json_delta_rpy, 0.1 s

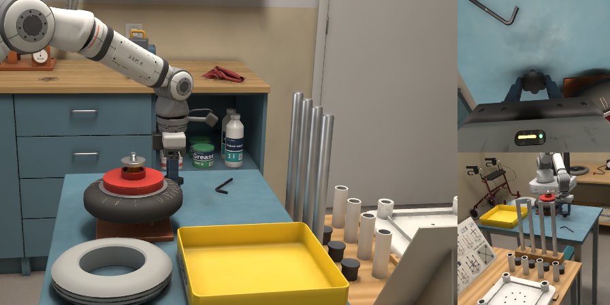R 638 386 45, 0 0 -100, 0 -100 0, 46. Base. Camera 511 -932 534, 18 94 -30, 98 -18 4

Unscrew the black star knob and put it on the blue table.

{"arm": {"position": {"x": 0.4, "y": -0.1, "z": -5.2}, "grip": 0.31}}
